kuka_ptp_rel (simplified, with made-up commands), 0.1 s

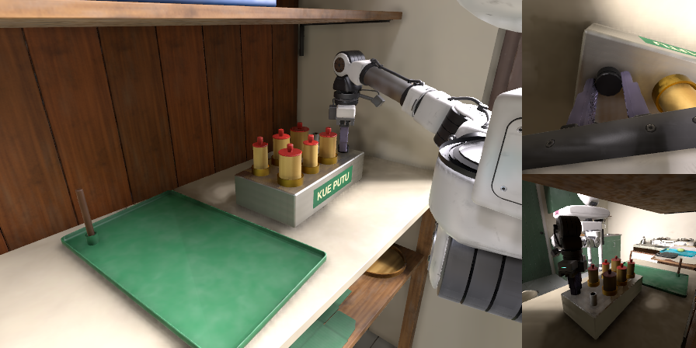R joints 67 93 -73 62 85 -106 -45, 757 -378 111, 0 0 -100, -65 76 0, 31. Torso joints 525. Base. Camera 154 345 420, 75 -53 -40, -59 -81 -3

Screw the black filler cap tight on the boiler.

PTP_REL {A1 0.00, A2 -0.47, A3 0.77, A4 0.21, A5 -0.77, A6 -0.27, A7 10.49}
GRIP(1.2)
